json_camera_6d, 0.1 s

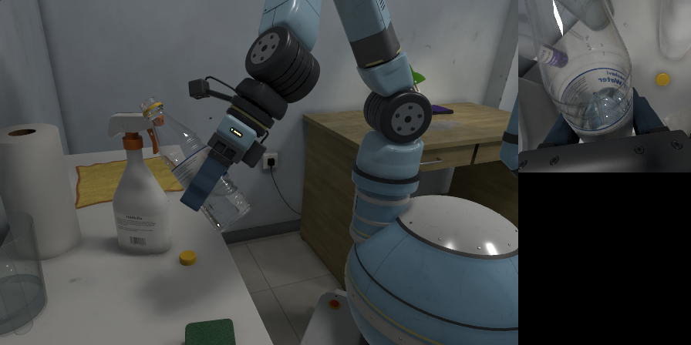R -90 34 516, -55 83 5, -1 -7 100, 60. Camera 419, 2 -92 -40
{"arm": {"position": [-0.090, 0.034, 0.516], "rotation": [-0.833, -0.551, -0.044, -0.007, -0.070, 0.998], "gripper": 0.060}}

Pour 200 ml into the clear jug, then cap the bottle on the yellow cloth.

{"arm": {"position": [-0.070, 0.007, 0.550], "rotation": [-0.738, -0.671, -0.072, 0.028, -0.138, 0.990], "gripper": 0.054}}
